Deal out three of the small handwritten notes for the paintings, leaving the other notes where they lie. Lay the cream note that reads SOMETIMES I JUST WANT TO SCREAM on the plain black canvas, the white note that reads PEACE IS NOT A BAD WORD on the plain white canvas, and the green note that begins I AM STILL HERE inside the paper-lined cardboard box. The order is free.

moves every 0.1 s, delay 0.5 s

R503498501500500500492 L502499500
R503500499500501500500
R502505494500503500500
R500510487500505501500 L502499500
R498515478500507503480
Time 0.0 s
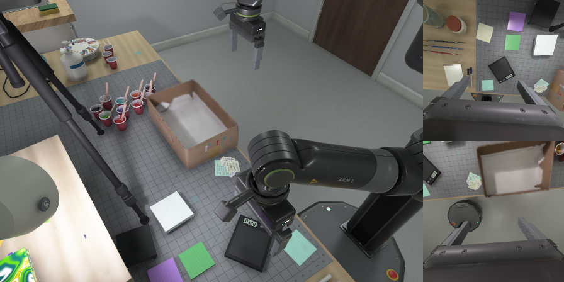C547 R521617443500600500449500586110e561529494 L519636315500600500449500586110e591596321

R496519469501509504464
R494521461500510506500
R494523457499511508473
R494524456499512508500
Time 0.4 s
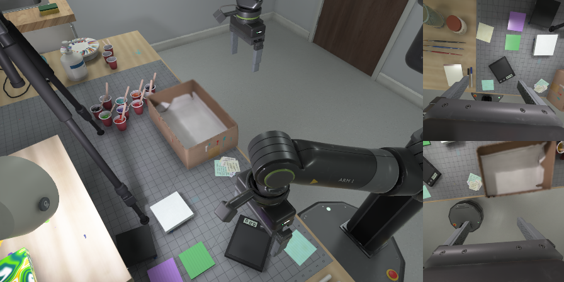C547 R520619441500600500452500588102e563542498 L519636315500600500449500586110e591596321

R494523457497512508479
R495522461496512508500
R496521466496510506492
R498517475498507501500
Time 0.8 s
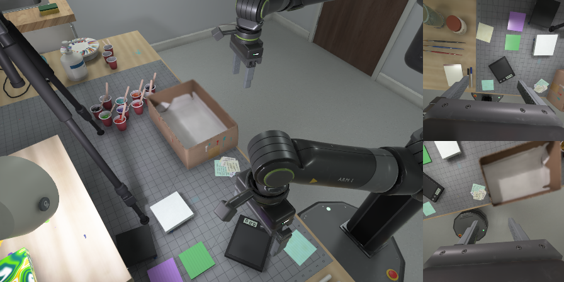C547 R517628427493600500465498594059e563585488 L519636315500600500449500586110e591596321

R499511484500505497500
R500505492500502497500
hold
R502499500
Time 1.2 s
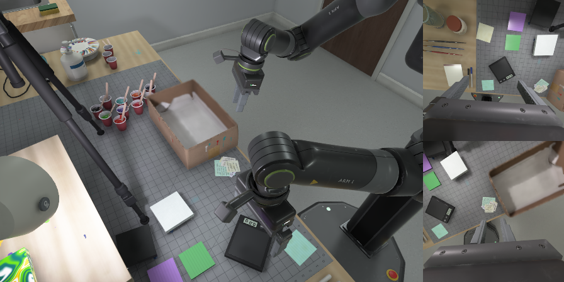C547 R514638409482598498483499598025e567614462 L519636314500600500449500586110e591596321

hold
hold
hold
hold
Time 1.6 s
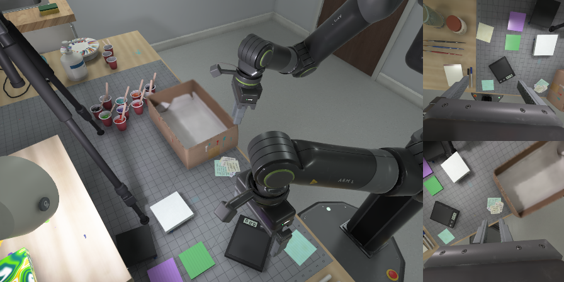C547 R513643402485599498488501599024e569622450 L519636314500600500449500586110e591596321

R502498500
hold
hold
hold
R502499499
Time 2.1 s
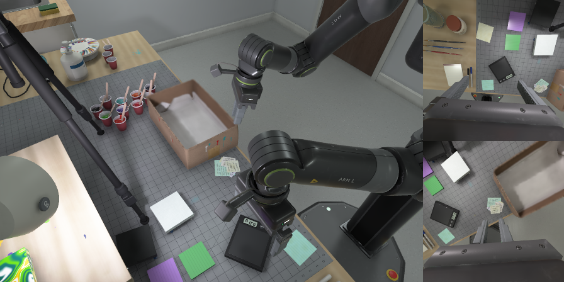C547 R514643403484599498488501599024e569622450 L519636315500600500449500586110e591596321

R502502499e498503498 L502502500e498501498
R501508499e498509499 L502508500e498507498
R501515500e498515499 L502515500e498513498
R501520500e499519499 L502520500e498517498
R501524500e501522498 L502524500e499519498
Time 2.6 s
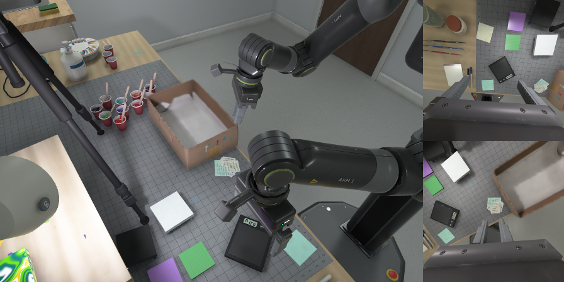C547 R514643403484599497488501599024e569621450 L519636315500600500449500586110e591596321

R502524500e501522498 L502524499e499519498
R502522500e500521498 L502522499e498519498
R502520500e499521498 L502520500e498518498
R501520499e498521498 L502520500e498518498
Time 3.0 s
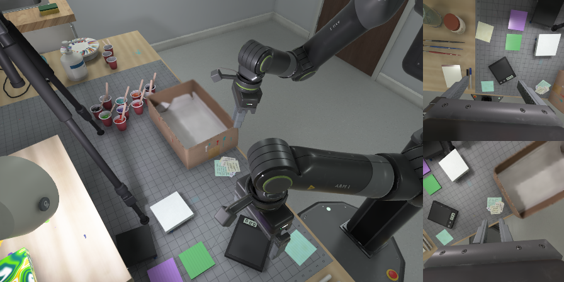C547 R514648403484599497488501599024e569625450 L519642315500600500449500586110e591600321

R501519499e498520499 L502520500e498518498
R501519500e498520499 L502519499e498518498
R502518500e498520499 L502519500e498518498
R502519500e499520499 L502519500e498518498
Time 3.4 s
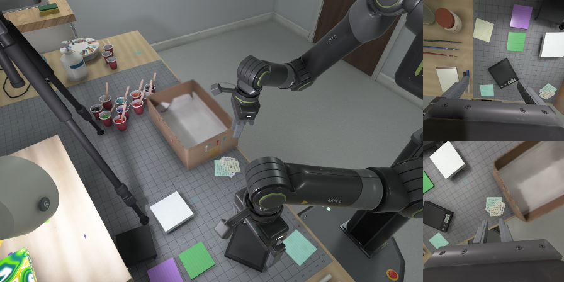C547 R514659403485599497488501599024e570635450 L519652315500600500449500586110e591609321

R501518500e498519499 L502518500e498517498
R501519500e498519499 L501518500e498517498
R501520500e498520499 L501520500e498518498
R501518499e497520499 L502518499e498518498
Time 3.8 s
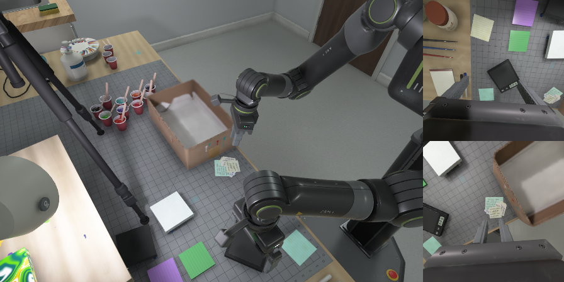C547 R514668403485599497488501599024e570644449 L519661315500600500449500586110e591618321

R502512499e494517500 L502512499e498517498
R502505500e495510500 L502506500
hold
hold
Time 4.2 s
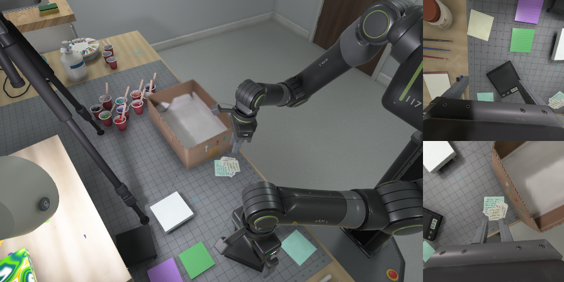C547 R514677403484599497488501599024e570653450 L519670315500600500449500586110e591627321

hold
R501500499
hold
R501504499500500499500
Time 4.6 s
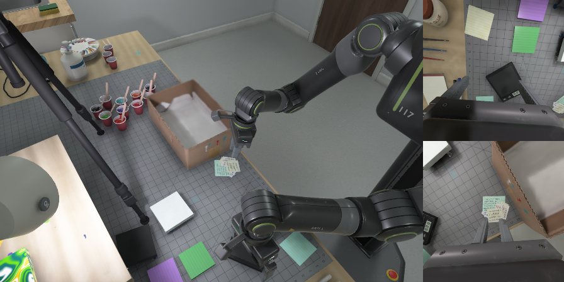C547 R514681403485599498488501599024e569661450 L519675315500600500449500586110e591635321

R502510500501501496500
R503518500502501493500
R502525499502500491500
R502528498501500491500
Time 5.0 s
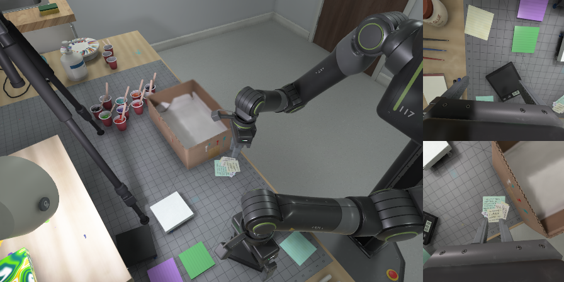C547 R514681403485599497488501599024e569660450 L519675315500600500449500586110e591635321

R502526499501500494500
R502522500
R502518500
R502513500
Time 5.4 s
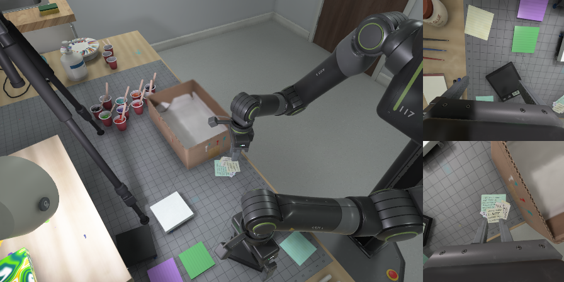C547 R514688402492600499489500599024e569661448 L519675315500600500449500586110e591635321

R501508500
R501504500
R501503500
hold
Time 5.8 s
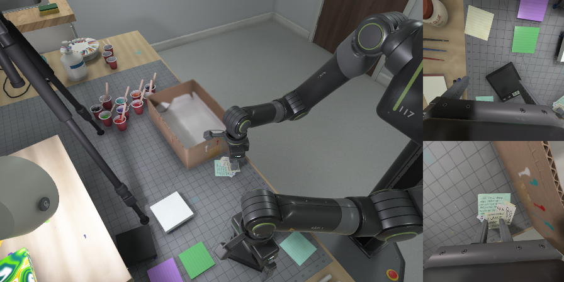C547 R514699402500600501489499599024e571664444 L519675315500600500449500586110e591635321

hold
R501505500
R501506500
hold
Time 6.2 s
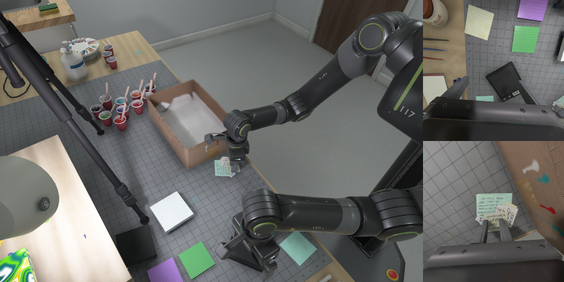C547 R515701402499600501489499599024e573664443 L519675315500600500449500586110e591635321

R501507500500501499490
hold
hold
hold
hold
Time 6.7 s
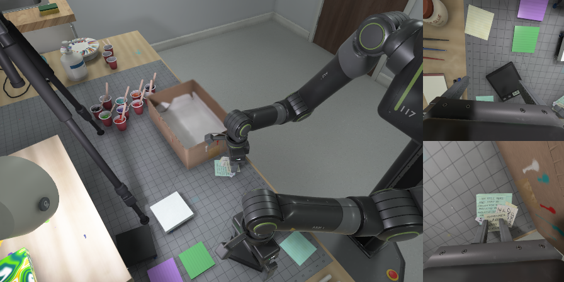C547 R515701402499600501489499599024e573664443 L519675315500600500449500586110e591635321

R501507500500500499496
hold
hold
hold
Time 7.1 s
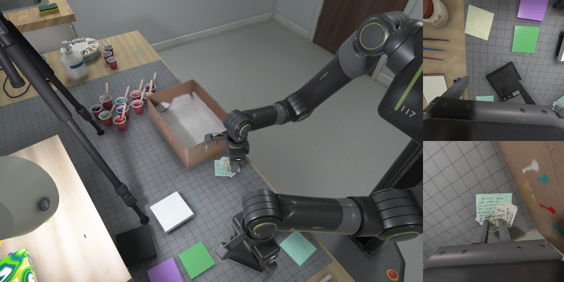C547 R515701402499600501489499599016e573664443 L519675315500600500449500586110e591634321

hold
hold
R500500500500500500500
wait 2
R502500500
hold
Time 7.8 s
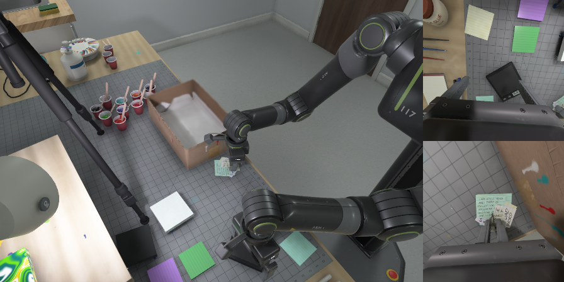C547 R514701402499600501489499599013e573664442 L519675315500600500449500586110e591634321

R501500499500500500494
R501499499500500500494
R501498500500500500494
hold
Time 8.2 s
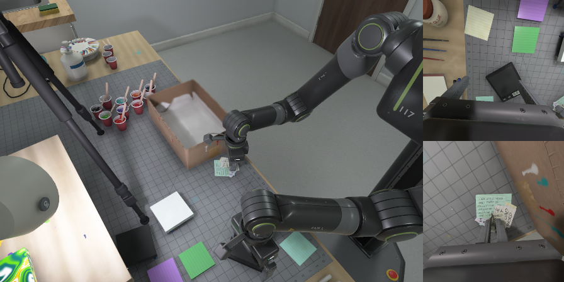C547 R514701402499600501489499599012e572664442 L519675315500600500449500586110e591635321

hold
hold
hold
hold
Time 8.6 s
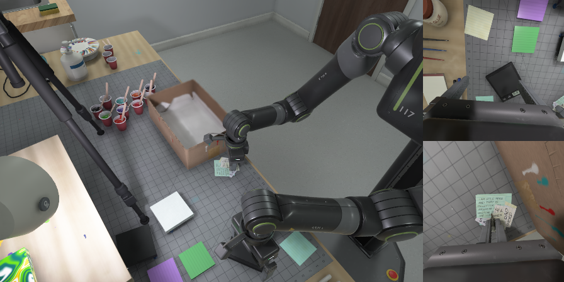C547 R514701402499600501489499599002e572665442 L519675315500600500449500586110e591635321

R501496500500500501500
R501489499499500503500
R500480499499500506500
R499472500499500507500
R500471500498500507500
R499477499498500507500
R500484499499500506500
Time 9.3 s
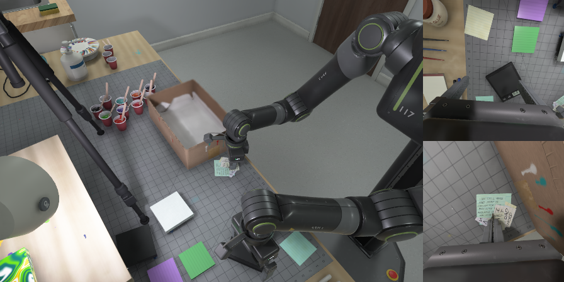C547 R514701402499600501489499599002e572664443 L519675315500600500449500586110e591635321

hold
hold
hold
R501499500
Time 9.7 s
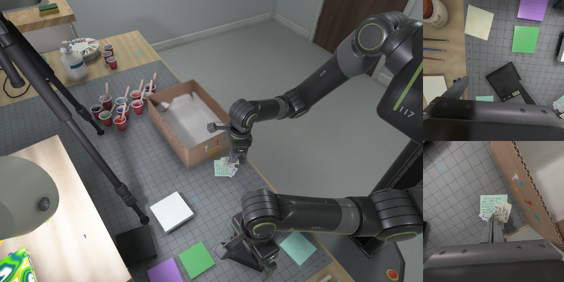C547 R514690402489599499489500599002e571663446 L519675315500600500449500586110e591635321

R501499499
R496496494500499501500
R489493486499498503500
R479490476498496505500
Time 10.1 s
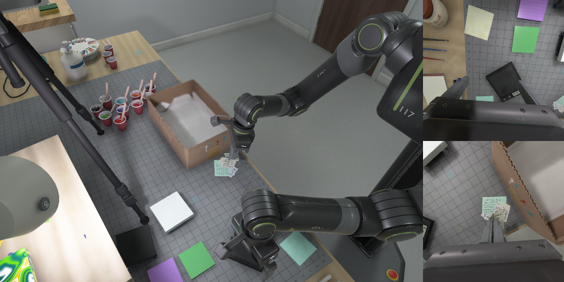C547 R513686402484599498489500599002e571662448 L519675315500600500449500586110e591635321

R471488468498495507500
R466488462498494508500
R464489459497494509500
R463490458497493509500
R463492458497493509500
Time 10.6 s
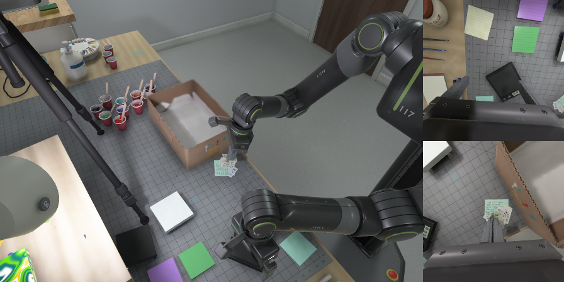C547 R511685399482598497488501599002e569662445 L519675315500600500449500586110e591635321

R463493458497494510500
R463494458497494510500
R463495458497493509500
R463496458497493509500
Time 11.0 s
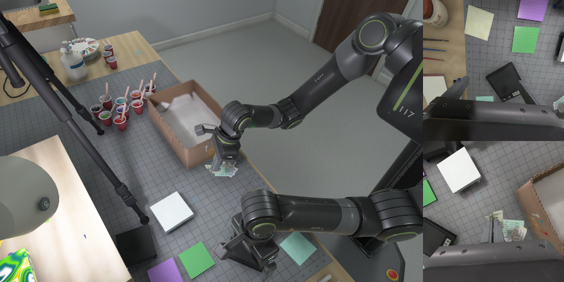C547 R496681383472596492479503598002e562662429 L519675315500600500449500586110e591635321

R463497458497494509500
R463498458497494510500
R463499458497493510500
R464501459497493509500
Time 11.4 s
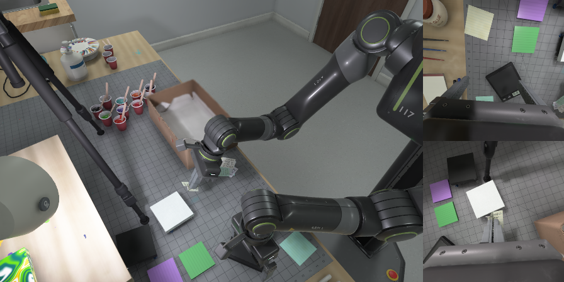C547 R479678365461591484469503595002e554657413 L519675315500600500449500586110e591635321

R469505464497494508500
R477510472497496507500
R487516484498498505500
R496522495
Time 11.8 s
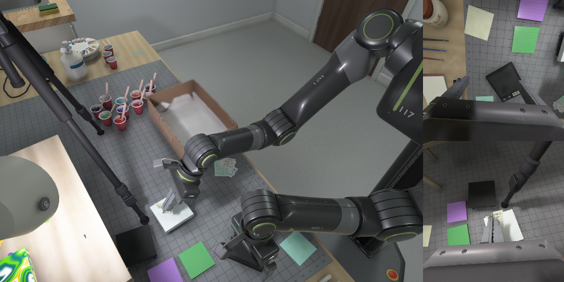C547 R462677346452585477459502591002e547649400 L519675315500600500449500586110e591635321

R502523501
R503519501
R503513501
R504507501500500500522
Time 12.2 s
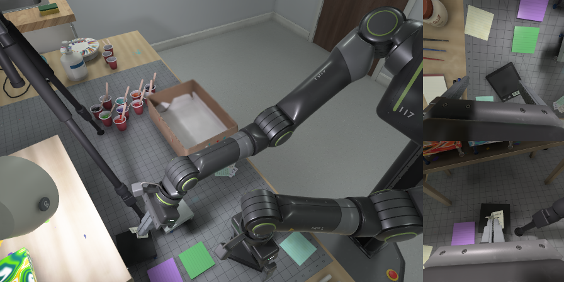C547 R448680330445578469451500587002e539636388 L519675315500600500449500586110e591635321

hold
R505502502
hold
hold
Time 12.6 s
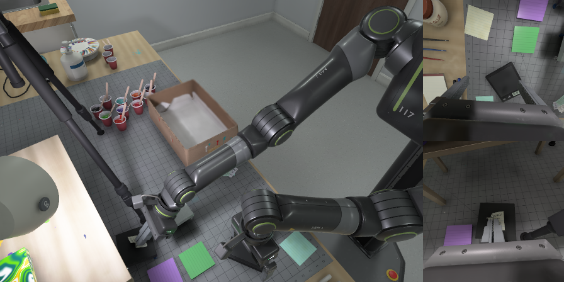C547 R446690329444576468451500587002e538631385 L519675315500600500449500586110e591635321

R504502503501500499500
hold
hold
R505494503
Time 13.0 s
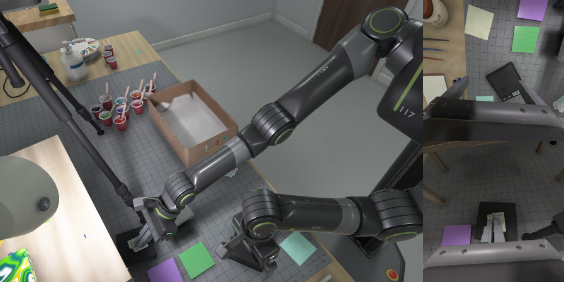C547 R446692328443576468451500587010e537629383 L519675315500600500449500586110e591635321

R506485505
R511478513500503497500
R519477521501506493500
R527480529502507491500
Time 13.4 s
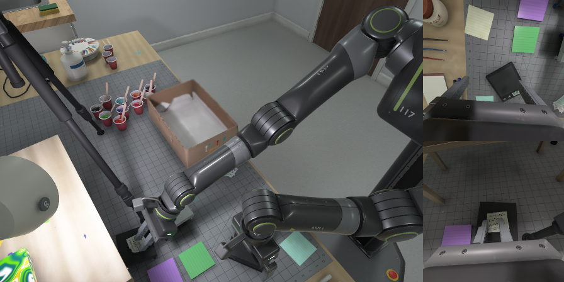C547 R446692328444576468450500587023e537628383 L519675315500600500449500586110e591635321

R532485536502508491500
R534491541502509490500
R535493541502509489500
R535494541502509489500
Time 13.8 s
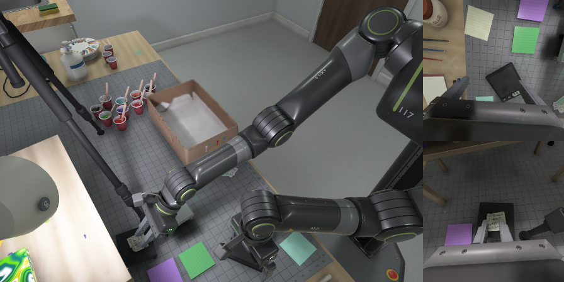C547 R447687331445578469452501588024e540636388 L519675315500600500449500586110e591635321

R535496541502509490500
R536497541502509490500
R536498542502509489500
R536499542502509489500
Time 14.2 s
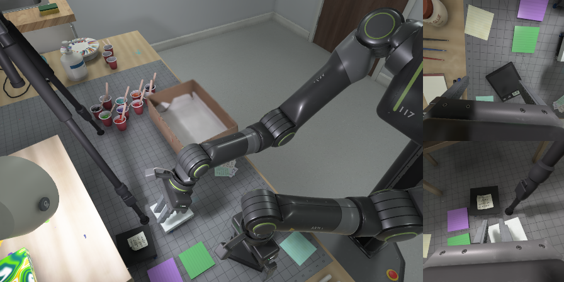C547 R460680346453585477463504593024e546647399 L519675315500600500449500586110e591635321

R536499541502509489500
R536500541502508489500
R536501541502508489500
R536501541502509491500
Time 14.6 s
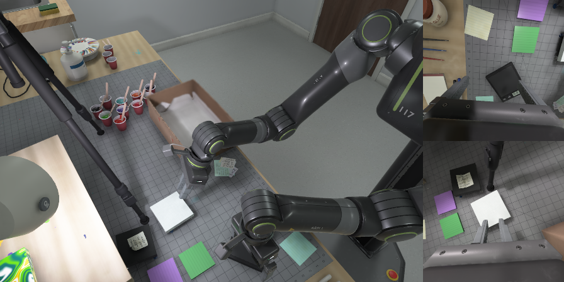C547 R475678364464592485477507597024e551654412 L519675315500600500449500586110e591635321

R535502541501509494500
R534504538501509494500
R531505535501508492500
R524506527501506492500
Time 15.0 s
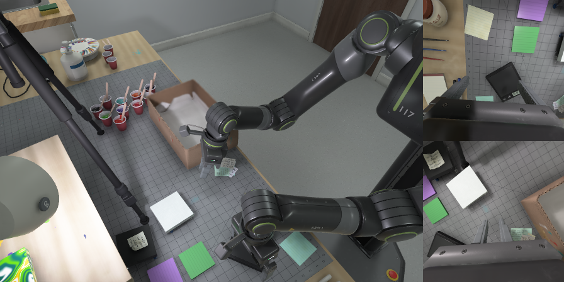C547 R491678382477597491490507599024e555658427 L519675315500600500449500586110e591635321

R516507518501504494500
R509505509501503497500
R504502503
R502500501
